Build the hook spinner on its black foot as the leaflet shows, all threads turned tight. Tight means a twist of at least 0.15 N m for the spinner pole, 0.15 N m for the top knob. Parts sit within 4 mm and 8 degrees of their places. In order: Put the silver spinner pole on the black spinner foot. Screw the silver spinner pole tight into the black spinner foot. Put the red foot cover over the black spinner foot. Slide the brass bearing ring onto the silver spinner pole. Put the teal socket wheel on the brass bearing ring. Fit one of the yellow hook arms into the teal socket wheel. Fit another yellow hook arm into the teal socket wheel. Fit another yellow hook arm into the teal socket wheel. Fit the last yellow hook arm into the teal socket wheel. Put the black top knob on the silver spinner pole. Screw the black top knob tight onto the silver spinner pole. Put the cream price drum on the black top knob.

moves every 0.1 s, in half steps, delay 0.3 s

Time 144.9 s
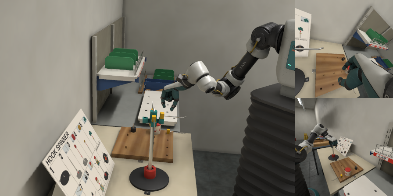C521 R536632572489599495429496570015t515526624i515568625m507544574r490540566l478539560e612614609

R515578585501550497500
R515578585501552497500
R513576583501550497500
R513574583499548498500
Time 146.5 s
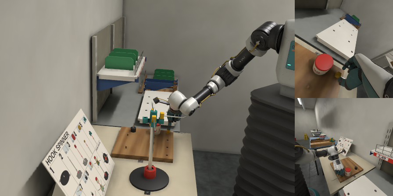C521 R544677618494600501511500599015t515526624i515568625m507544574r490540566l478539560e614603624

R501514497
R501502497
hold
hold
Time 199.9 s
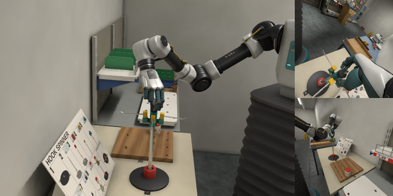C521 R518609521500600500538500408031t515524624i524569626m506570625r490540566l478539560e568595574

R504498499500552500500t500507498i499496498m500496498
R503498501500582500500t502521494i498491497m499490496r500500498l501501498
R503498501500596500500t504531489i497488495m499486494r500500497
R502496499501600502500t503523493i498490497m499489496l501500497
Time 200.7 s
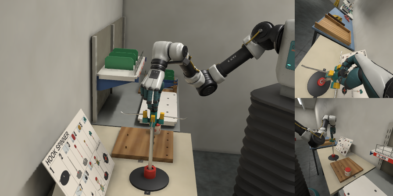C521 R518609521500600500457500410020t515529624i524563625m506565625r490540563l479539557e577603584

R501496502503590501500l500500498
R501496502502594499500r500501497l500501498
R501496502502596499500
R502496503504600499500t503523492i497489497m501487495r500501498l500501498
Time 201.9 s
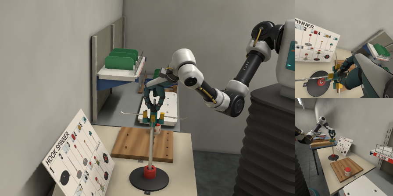C521 R517610520500600500421500561019t516529624i524562625m507565625r490543555l478542551e594608535

hold
hold
R504496502500494500500t502526490i498486495m499486494
R505494504500484500500t501511497i499494498m500494498
R505496504499450498500t500499500i500501500m500501500
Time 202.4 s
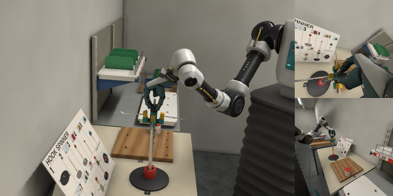C521 R517610520500600500421500562019t515529624i523563625m506565625r490543556l478542551e595608534

R504496502499414498500t499497500i500503500m500503500
R504496502500398500500t499496500i500504500m500505500
R504496502499394503500
R503496501498396501500t499498500m500501500
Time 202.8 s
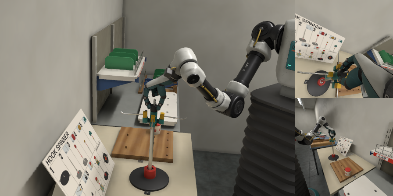C521 R517610520501600500409501541023t517528624i524565625m506566625r490543556l478542551e595610537

R503496498498400501500
R503494498498404501500i500501500r500499502l500499501
R505494497498404501500r500496504l501498505
R506494498500400500500r500499505l500499504
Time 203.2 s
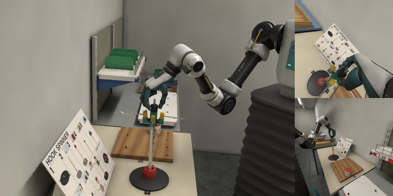C521 R517610521501600500405501468029t515525624i524568625m506570625r490543556l478542551e592614555

R506496498498398501500i500501500r500499503l501498504
R504494499497398499500r500501504l501499504
R504494499497396499500l501499504
R503494498497396499500r500501503
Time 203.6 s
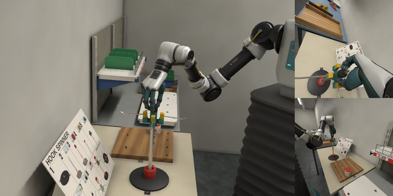C521 R517610521501600502449502414030t515524624i524569625m506569625r490541560l478540555e581608578

R503494498497404499500r500500502
R503494498497440499500m500501500l500500501
R503494501498478501500r500499501
Rr500499501
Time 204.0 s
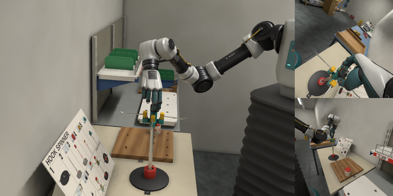C521 R518610521500600501521501402030t515524624i524570625m506569625r490542564l479539559e571598580

hold
hold
hold
R502496496500502500500t500504500i500495500m500495500
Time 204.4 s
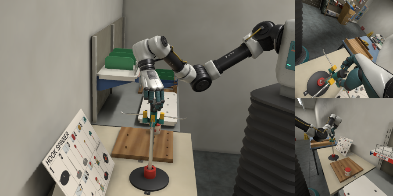C521 R518609521500600500538500408031t515524624i524570625m506570625r490540565l479539559e568595575

R502496496500504500500
R503496498500510500500t500504500i500495500m500495500
R504496499500522500500t500499500i500494500m500495500
R504498499500552500500m500495500
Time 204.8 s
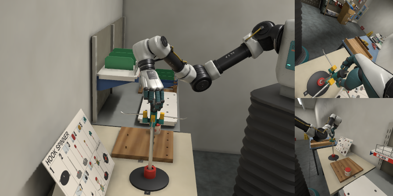C521 R517609521500600500537500407027t515525624i524567626m506568625r490540566l479539560e568595574

R504498499500582500500t500502500i500499500m500499500
R503496501501596502500t501516496i499496498m500495497r500500499l500501499
R503498501501598502500t503528491i498490496m499489494r500500497l501500497
R502498499498598501500t504534487i497485494m499483492
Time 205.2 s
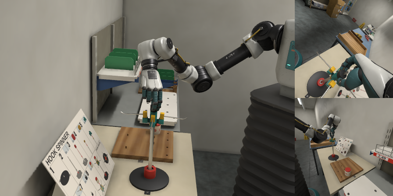C521 R518609520501600500510500400024t515524624i524562626m506564626r490540566l479539560e571597579

R501496497498598501500t504531487m499482492r500500497l501500497
R502496499500594500500t503531487i497484494m499482492r500500497l501500497
R502496499503592501500i498484494
R502496499503590501500t503531488r500500497l500500498
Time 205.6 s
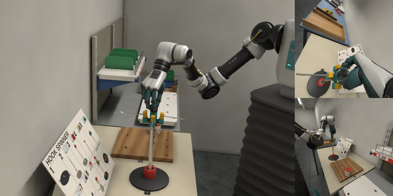C521 R518610520500600499441500419019t515529624i524562625m506565625r490540563l479539557e580606582

R502496499502592499500
R503496501503596498500r500501497l500501498
R503496501503600498500
R503496501503602498500
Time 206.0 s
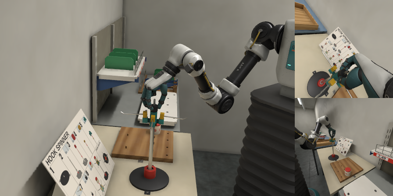C521 R517610520500600499403499474019t516529624i524561625m505565625r490540560l479539554e591614560

R503496501503594501500t502530487r499501499l500501499
R504494499503560501500
R506494501502524499500
Rr500501499l500501499
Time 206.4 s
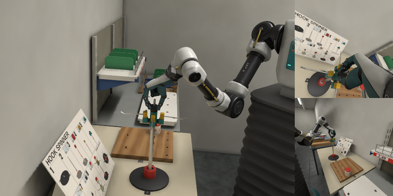C521 R517610520500600499411501545019t516529624i524562625m505565625r490541557l479540552e596611539

hold
R504496499500500500500
hold
hold
Rt501530488r500501499
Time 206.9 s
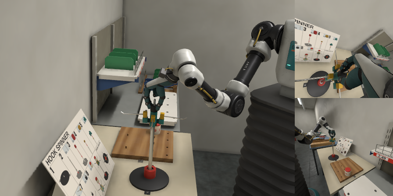C521 R517610520500600500421500562019t516529624i525562625m505565625r490542556l478542551e595608534

Rt500526490i497487495m500484493
R504496499499494498500t500511497i499494499m500493498r500501500
R506494501499488498500t500499500i500501500m500501500r500499500
R506496501501458497500t500497500i500503500m500503500
R504496499502420499500t499496500i500504500m500504500
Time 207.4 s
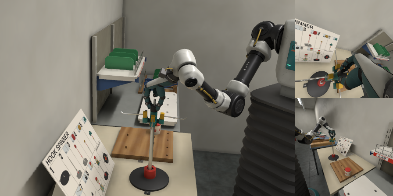C521 R517610520499600500421499562019t516529624i524562625m505565625r490543556l478542551e595608534

R503496501500398500500t499496500m500504500
R503496501498394501500m500502500
R503496501498398501500
R502496499500402500500i500502500r500500501l500500501
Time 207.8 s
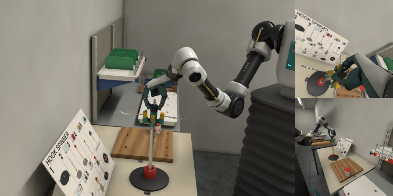C521 R517610520500600500403500526027t516526624i525567626m505569626r490542556l478542551e596611539

R503496498500406500500r500499504l500499504
R505496497499406498500i499502500m501500500r500499507l500499503
R506496498499406498500r500499506l501498505
R504496499497404499500l500499503
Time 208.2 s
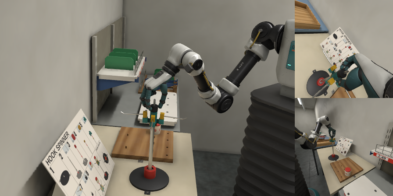C521 R517610520500600501411500455030t516524624i525568626m505570626r490542556l478542551e590614560

R502496499497402499500r500500502l500500503
R502496499499400498500r500500502l500500502
R502494499499400498500r500500502
R502494499497400499500r500500502
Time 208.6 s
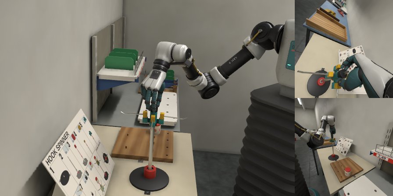C521 R518610520500600501461501408031t516523624i524569626m506570626r490540563l478540556e580606581

R502494499497428499500l501500501
R503496498498466501500t499500501
R504496499
Rt499501500l500499501
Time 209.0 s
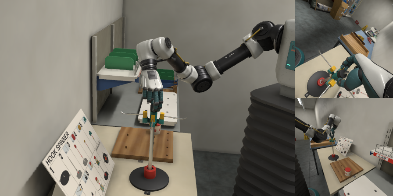C521 R518610520500600500531500405031t516523624i524569626m506570626r490540565l478540558e570597577

R503496501500502500500
hold
Rt500506500i500494500m500494500
R503496501500502500500t500505500
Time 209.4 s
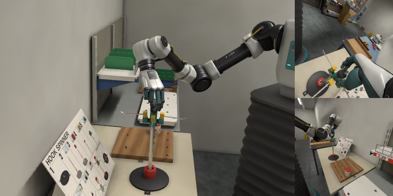C521 R518609520500600500539500408031t515523625i524569626m506570626r490540566l479539559e568595574

R504496502502506499500t500499500i500494500m500494500
R503496501500512500500t500499500i500494500m500494500
R503498501500526500500t501511497i499495498m500496498l500500499
R503498501500558500500t502525493i498490496m499490495r500500497l501501498
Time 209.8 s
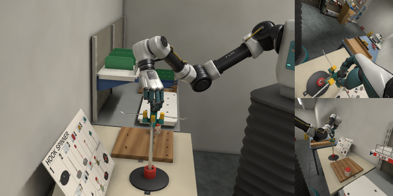C521 R517609521500600500537500407025t515525625i524565626m506565626r490540566l479539560e568595574

R501498502500586500500t504535487i497485494m499486492l501500497
R503496501500598500500t503529490i498486495m499486494r500500497l501501497
R503496501500598500500t503525491i498487495m500487494r500500497
R503496498501598502500t503528489i498485494m500485493r500500497l500500498
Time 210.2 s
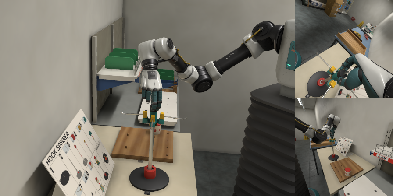C521 R517610520501600500507500400021t515527624i524562625m506564625r490541564l479539558e571598580

R503496498501598502500t504531488i497483494m499483493r500500497l500500498
R502496499500594500500m499483492r500500497l500500498
R502496499500590500500i497484494l500501498
R503496501502592499500t504532487r500501497l500501498
